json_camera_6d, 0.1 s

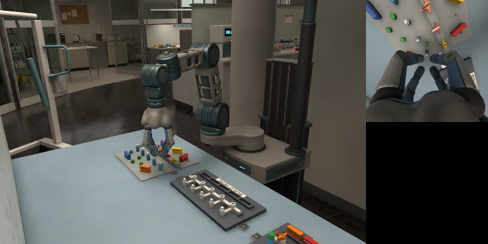R -82 99 1015, 3 95 32, 74 20 -65, 26, tips 0 -23 157, 22 0 158, 0 23 158, -22 0 158. Base. Camera 502, -3 -95 -32
{"arm": {"position": [-0.082, 0.099, 1.015], "rotation": [0.677, -0.256, 0.690, 0.736, 0.196, -0.648], "gripper": 0.026, "thumb": [0.000, -0.023, 0.157], "index": [0.022, 0.000, 0.158], "middle": [0.000, 0.023, 0.158], "ring": [-0.022, 0.000, 0.158]}, "base": [0.000, 0.000, 0.000]}

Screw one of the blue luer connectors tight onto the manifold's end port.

{"arm": {"position": [-0.082, 0.103, 1.018], "rotation": [0.676, -0.256, 0.691, 0.736, 0.196, -0.648], "gripper": 0.027, "thumb": [0.000, -0.023, 0.157], "index": [0.023, 0.000, 0.158], "middle": [0.000, 0.023, 0.158], "ring": [-0.022, 0.000, 0.158]}, "base": [0.000, 0.000, 0.000]}
